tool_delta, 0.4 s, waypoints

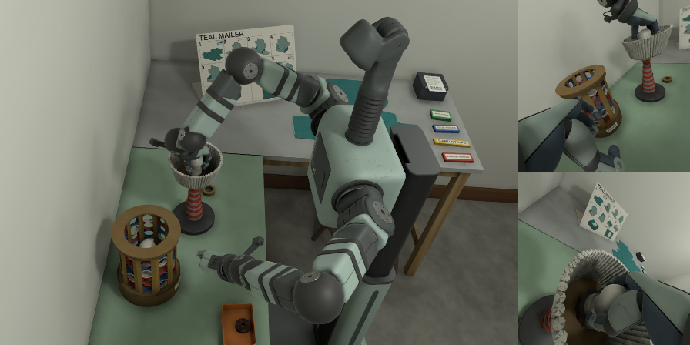R -69 1127 1131, -1 100 -2, 54 2 84, 31, tips 12 19 104, 18 62 105, 3 63 105, -10 57 102. L 21 1159 812, 16 89 42, 94 0 -35, 31, tips 13 -10 91, 13 -70 91, 5 -36 62, -8 -34 55. Base. Camera 1368, 8 70 71, 99 -11 0

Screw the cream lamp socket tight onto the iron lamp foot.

R500501500500500517485t503527491i499482495m501489497r500501500 L500500500500500500501t500501500i500500500m500500500r500500499 B500500500
